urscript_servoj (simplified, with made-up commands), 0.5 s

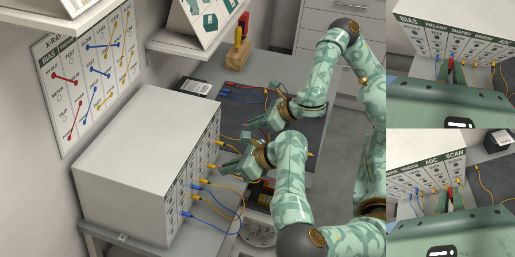R joints 151 14 -106 118 -129 92 -102, 519 -13 1069, 76 0 -65, 0 -100 0, 12. L joints 151 51 -108 135 -136 92 -121, 523 191 1067, 77 0 -64, 0 -100 -1, 12. Torso joints 191. Base. Camera 273 961 1891, 31 -70 -65, -91 -41 0
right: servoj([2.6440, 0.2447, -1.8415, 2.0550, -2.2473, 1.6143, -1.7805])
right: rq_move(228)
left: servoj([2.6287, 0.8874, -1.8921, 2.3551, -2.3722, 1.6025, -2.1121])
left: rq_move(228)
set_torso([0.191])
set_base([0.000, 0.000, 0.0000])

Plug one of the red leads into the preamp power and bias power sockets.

right: servoj([2.6440, 0.2526, -1.8419, 2.0619, -2.2495, 1.6122, -1.7787])
right: rq_move(255)
left: servoj([2.6293, 0.8782, -1.8910, 2.3530, -2.3721, 1.6068, -2.1085])
left: rq_move(255)
set_base([-0.007, 0.053, 0.1744])
